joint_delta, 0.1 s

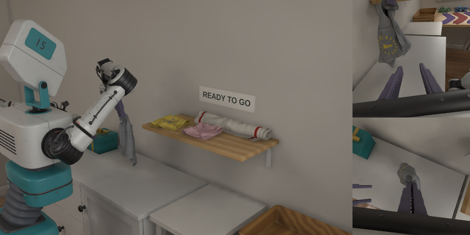R joints 133 10 -103 85 -65 80 58, 480 18 351, 34 7 -94, 24 -97 2, 3. L joints 63 90 -68 131 -52 37 -49, 390 163 218, 32 -80 -50, -93 -37 0, 45. Torso joints 306. Base. Camera -529 -1360 839, 68 68 -29, 71 -71 -1

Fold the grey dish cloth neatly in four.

R500500500500500500500502 B500500500
